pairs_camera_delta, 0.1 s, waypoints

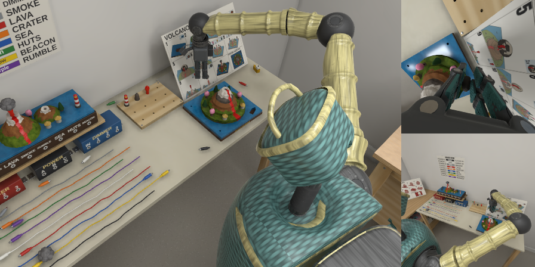R 3 -255 1613, 2 65 76, 2 -76 65, 19. Base. Camera 1204, 6 -65 -76

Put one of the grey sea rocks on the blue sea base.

position x=+28 y=-9 z=+19 rotation rx=-0.7 ry=+6.5 rz=+7.6 grip=-6 | base forward=+0 left=+0 turn_left=+0.0
